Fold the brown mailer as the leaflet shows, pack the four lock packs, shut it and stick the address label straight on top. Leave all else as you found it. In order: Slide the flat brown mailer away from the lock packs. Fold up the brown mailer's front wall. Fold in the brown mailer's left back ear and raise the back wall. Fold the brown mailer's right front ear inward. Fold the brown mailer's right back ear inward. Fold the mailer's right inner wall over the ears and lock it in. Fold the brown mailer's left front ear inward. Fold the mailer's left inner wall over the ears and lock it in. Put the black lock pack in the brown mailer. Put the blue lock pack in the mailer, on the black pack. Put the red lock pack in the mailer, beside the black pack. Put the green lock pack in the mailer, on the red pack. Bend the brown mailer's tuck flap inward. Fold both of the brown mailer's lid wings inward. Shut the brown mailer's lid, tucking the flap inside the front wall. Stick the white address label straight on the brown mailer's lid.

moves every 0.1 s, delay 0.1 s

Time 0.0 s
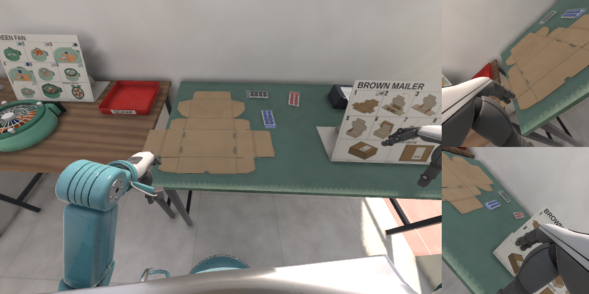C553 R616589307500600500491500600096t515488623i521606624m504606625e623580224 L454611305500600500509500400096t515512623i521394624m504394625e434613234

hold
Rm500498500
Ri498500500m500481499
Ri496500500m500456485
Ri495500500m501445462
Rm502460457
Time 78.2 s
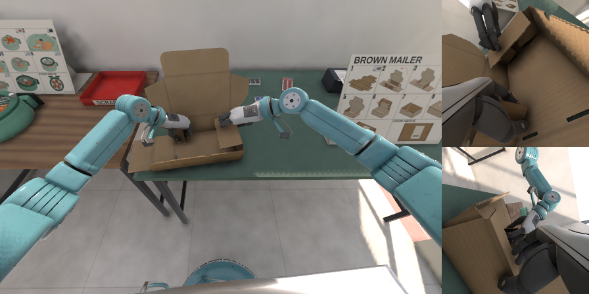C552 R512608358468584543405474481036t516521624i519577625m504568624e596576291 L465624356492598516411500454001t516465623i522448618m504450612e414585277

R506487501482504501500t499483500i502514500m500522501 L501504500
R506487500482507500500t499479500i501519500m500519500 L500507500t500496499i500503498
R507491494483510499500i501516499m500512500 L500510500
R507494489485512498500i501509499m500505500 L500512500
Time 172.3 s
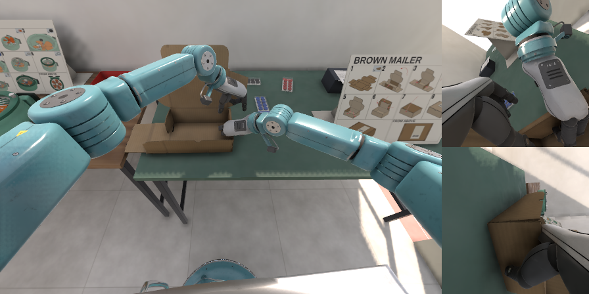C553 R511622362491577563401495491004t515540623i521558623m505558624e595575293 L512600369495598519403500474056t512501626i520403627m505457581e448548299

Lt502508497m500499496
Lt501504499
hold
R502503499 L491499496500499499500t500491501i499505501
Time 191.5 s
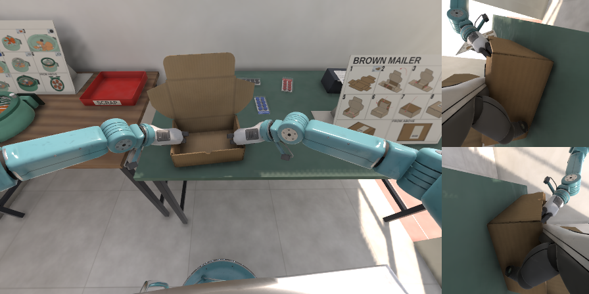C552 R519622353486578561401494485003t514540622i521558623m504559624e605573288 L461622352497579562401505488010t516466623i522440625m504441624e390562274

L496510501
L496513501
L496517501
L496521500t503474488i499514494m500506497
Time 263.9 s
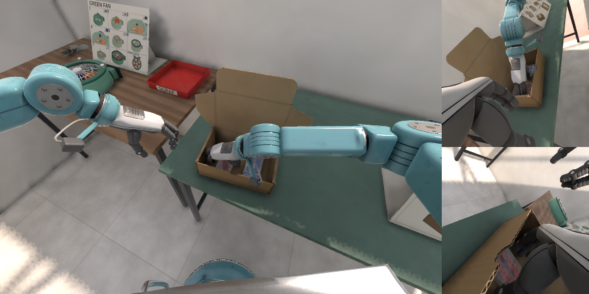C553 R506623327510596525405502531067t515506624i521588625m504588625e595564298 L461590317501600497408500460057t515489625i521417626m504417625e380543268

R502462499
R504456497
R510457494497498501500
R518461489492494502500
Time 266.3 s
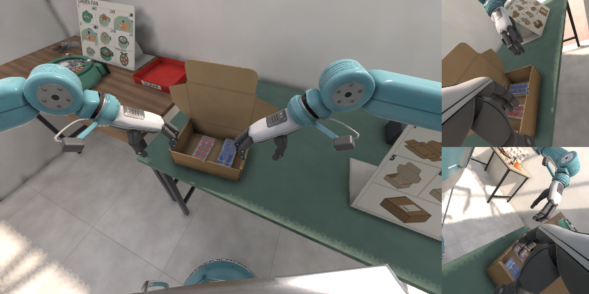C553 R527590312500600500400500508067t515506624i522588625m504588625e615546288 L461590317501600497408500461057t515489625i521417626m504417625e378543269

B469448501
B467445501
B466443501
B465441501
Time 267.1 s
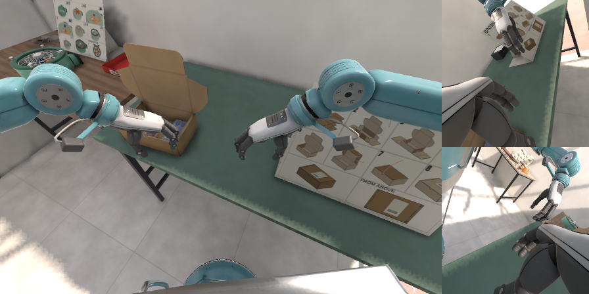C553 R527590312500600500400500508067t515506624i522588625m504588625e614546289 L461590317501600497408500460057t515489625i521417626m504417625e377543269

B465441501
B466443501
B467445501
B469447501
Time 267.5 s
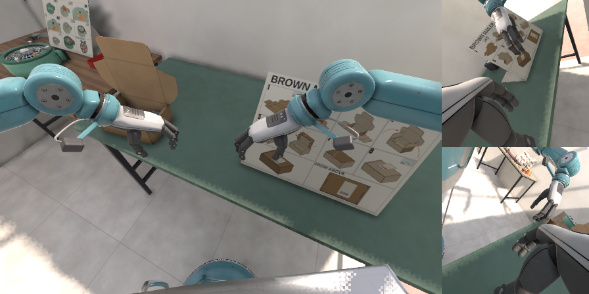C553 R526590312500600500400500508067t515506624i522588625m504588625e617546287 L461590317501600497408500460057t515489625i521417626m504417625e380543268

B471451501
B473455501
B475459501
B478464501
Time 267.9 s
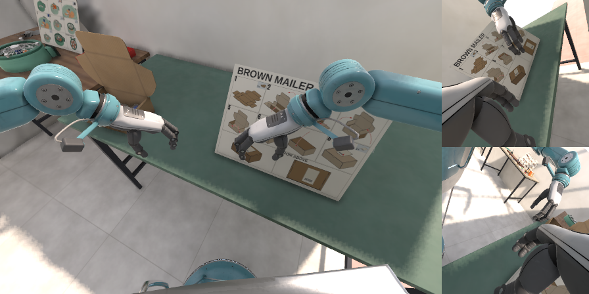C553 R526590312500600500400500508067t515506624i522588625m504588625e617546287 L461590317501600498408500460057t515489625i521417626m504417625e380543268

B481469500
B485474500
B488480501
B491485501
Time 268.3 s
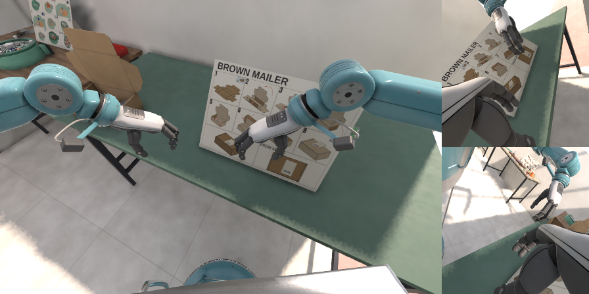C553 R526590312500600500400500508067t515506624i522588625m504588625e617546287 L461590317501600498408500460057t515489625i521417626m504417625e380543268

B495491500
hold
hold
hold
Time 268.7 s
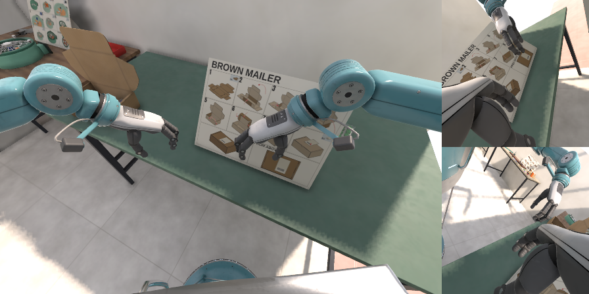C553 R526590312500600500400500508067t515506624i522588625m504588625e617546287 L461590317501600498408500460057t515489625i521417626m504417625e380543268

hold
hold
hold
R501496499
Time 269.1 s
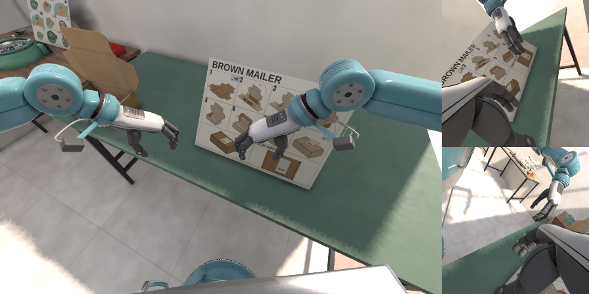C553 R527590312500600500400500508067t515506624i522588625m504588625e617546287 L461590317501600497408500460057t515489625i521417626m504417625e380543268

R506478496500502500500t500494500i500506500m500506500
R512459492501504500500
R515448490501505500500m500504500
R515447489501505499500
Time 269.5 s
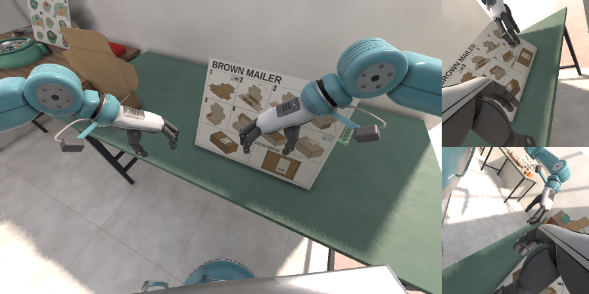C553 R530578310500600501401500512077t515501625i522593625m504593625e620543285 L461590317501600497408500461057t515489625i521417626m504417625e380543268

R515447490501505499500
R517448491501505499500e507476489
R525453496500505500500
R534460501500505500500
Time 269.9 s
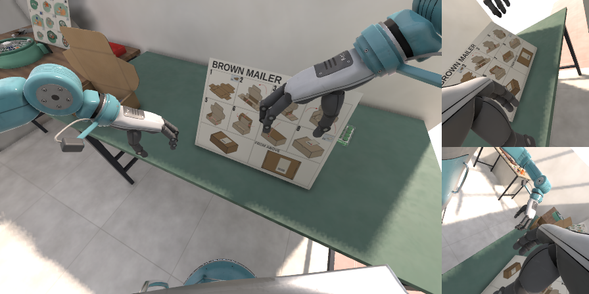C553 R539554306501600503402500520078t515500624i522593625m504593625e625531278 L461590317501600497408500460057t515489625i521417626m504417625e380543268

R543475509500504499500
R549489516501504499500
R551500520501505499500
R552505521501505499500
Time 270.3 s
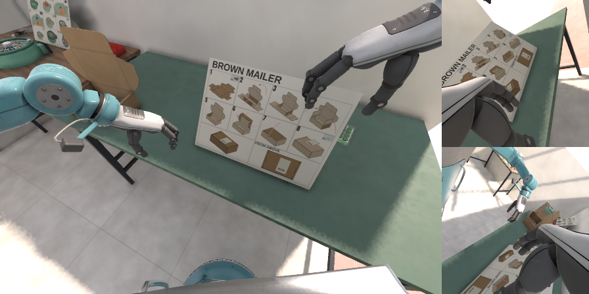C553 R558547311501600504404500526078t515500624i522593625m504593625e631532267 L461590317501600497408500460057t515489625i521417626m504417625e380543268

R552506522501505499500
R551506522501505498500
R551506522501505498500
R551506521501505498500
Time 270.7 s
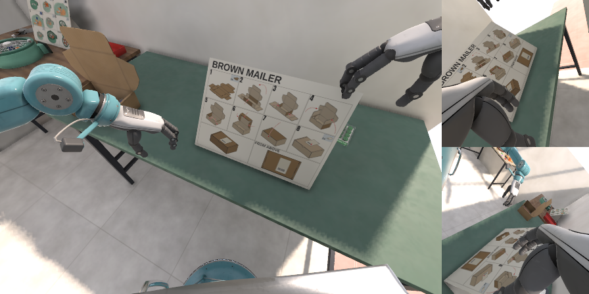C553 R577549319503600505405501532078t515500624i522593625m504593625e634534260 L461590317501600498408500460057t515489625i521417626m504417625e380543268

R551506521501505499500
R550507522501505499500
R548514523501505498500
R544521523501505498500
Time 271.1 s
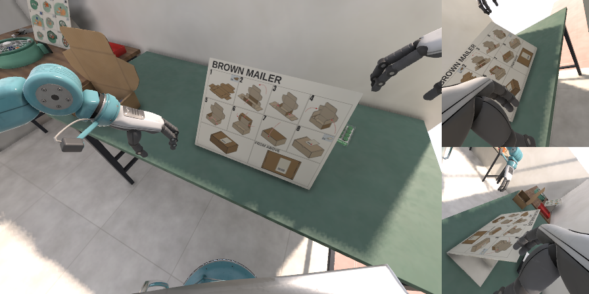C553 R601553330504600506408501540078t515500624i522593625m504593625e634535258 L461590317501600498408500460057t515489625i521417626m504417625e380543268

R537532523501505498500
R529540522502505498500
R521547521502505498500
R517549520501505499500e499505504
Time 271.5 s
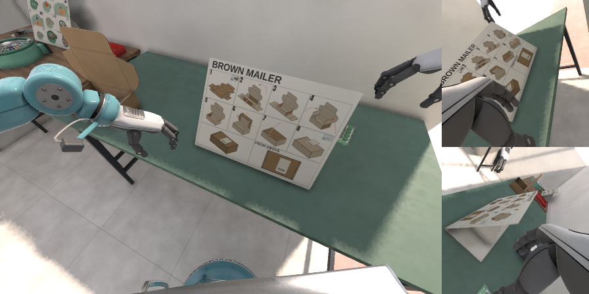C553 R613566338505600507411502545078t515500624i522593625m504593625e634537259 L461590317501600497408500460057t515489625i521417626m504417625e380543268

R515550519501505499500
R515550519502505499500
R515551519501505499500
R515551520501505498500
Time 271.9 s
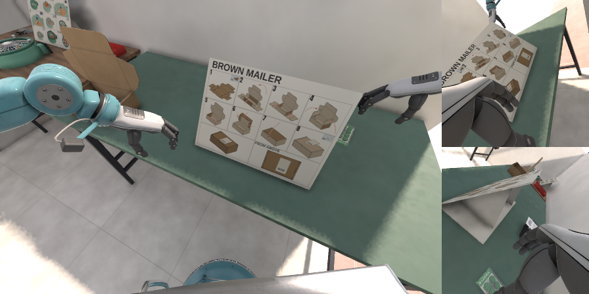C553 R621590347507599507415502552078t515500624i522593625m504593625e632541264 L461591317501600498408500460057t515489625i521417626m504417625e380543268

R515550519501505498500
R514547517502505499500
R509530511
hold
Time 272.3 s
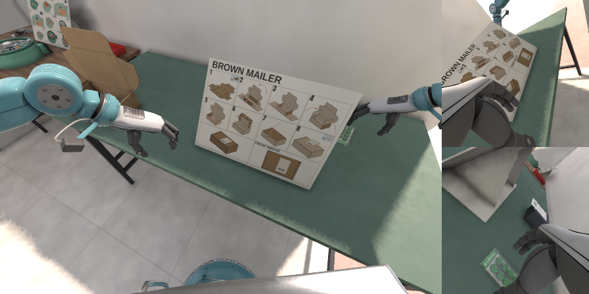C553 R626609354509599508418502558078t515500624i522593625m504593625e628548271 L461591317501600497408500460057t515489625i521417626m504417625e380543267

hold
R499499500500500499500
hold
hold
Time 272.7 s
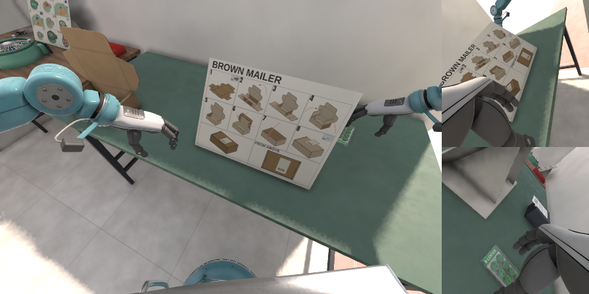C553 R627609354510599509418503558078t515500624i522593625m504593625e628548271 L461590317501600498408500461057t515489625i521417626m504417625e380543268

R489516511500503500500
R479530520500506500500e488510517
R482532516
R494524506
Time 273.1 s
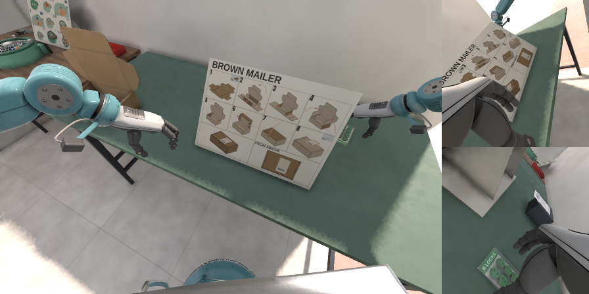C553 R621617359510599508421503562078t515500624i522593625m504593625e626551274 L461591317501600497408500460057t515489625i521417626m504417625e380543267

R500521500
R500519500
R499513500
hold
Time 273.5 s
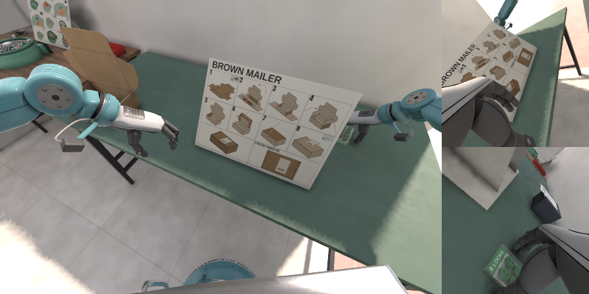C553 R620625360510599508421502562078t515500624i521593625m504593625e623555278 L461591317501600497408500460057t515489625i521417626m504417625e380543268

hold
hold
Rt500502500i500496500m500497500
Rt500508500i500490500m500491500
Rt500512500i500486500m500488500
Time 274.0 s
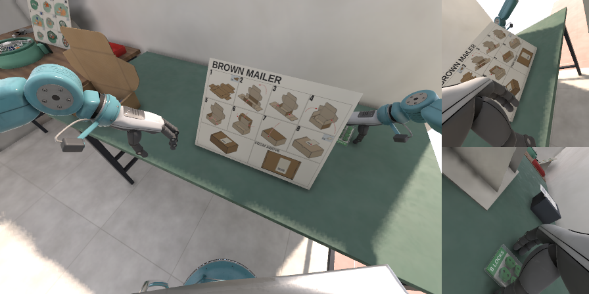C553 R620625360509599509421502562076t515501624i521593625m504591625e623555278 L461591317501600497408500460057t515489625i521417626m504417625e380543268

Rt500511500i500486501m500488500
Rt500511500i500486501m500490500
Rt500508500i500495500m500495500
Rt500497500i500496500m501500500
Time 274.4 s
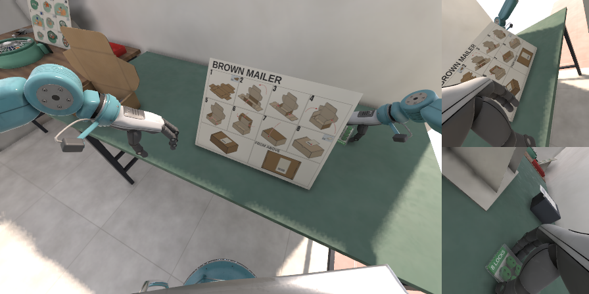C552 R620625360509599509421502562053t515513625i521583626m504579625e623555278 L461591317501600498408500460057t515489625i521417626m504417625e381543268

Ri500495500
hold
hold
Rm499500500
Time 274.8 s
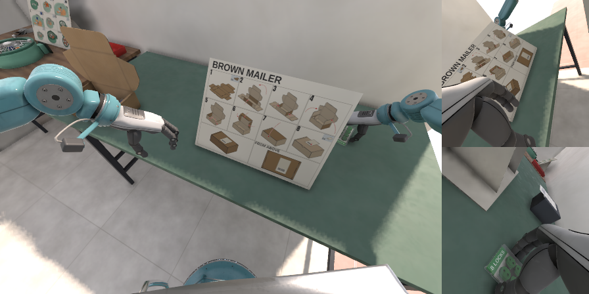C553 R620625360509599509421502562055t515510625i521581626m504579625e623555278 L461591317501600498408500460057t515489625i521417626m504417625e381543268

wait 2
Rt500507499i500496499m500498499
Rt501519498i500488499m500494499
Rt502530494i500481496m500489497
Rt502530493i500479496m501488497
Rt502530493i500477496m501485497
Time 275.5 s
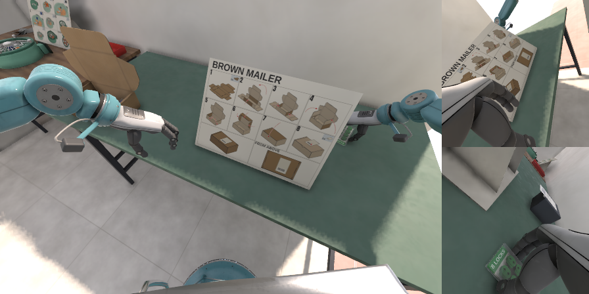C553 R620625360509599509422502562048t516515624i521578625m504578625e623555278 L461591317501600498408500460057t515489625i521417626m504417625e381543268

Rt501529493i500478496
Rt501528494i500479496m500487497
Rt501526494i500482496m500488497
Rt501524495i499484497m500489497
Rt501521496i499485498m500490498
Rt501520496i500487498m500491498
Rt500519497
hold
Rt500520497
Rt501521496i500486498
hold
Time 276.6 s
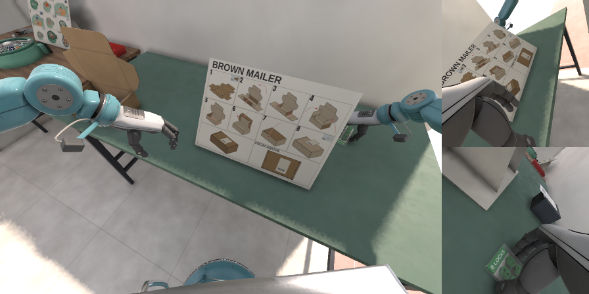C553 R620625360509599509422502562048t515514624i521578625m504577625e623555278 L461591317501600498408500460057t515489625i521417626m504417625e381543268

Rt501522496
R502500498t501523496i500485498m501490498
R501480498
R500457497
R496443493500499500500
R493443487499497501500
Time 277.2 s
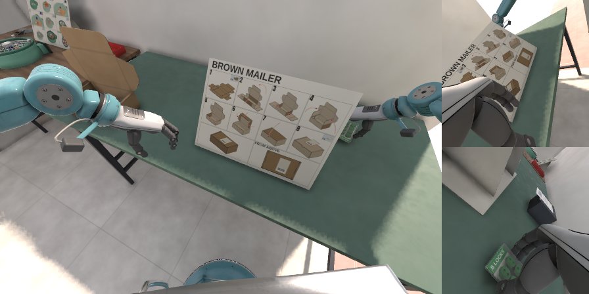C553 R620616359510599508421503562048t515514624i522578625m505577625e625551275 L461590317501600497408500460057t515489625i521417626m504417625e380543267

R491446482499495501500
R489448480499495501500
R488448479499496501500t501522497i499487498
R488447478499496501500
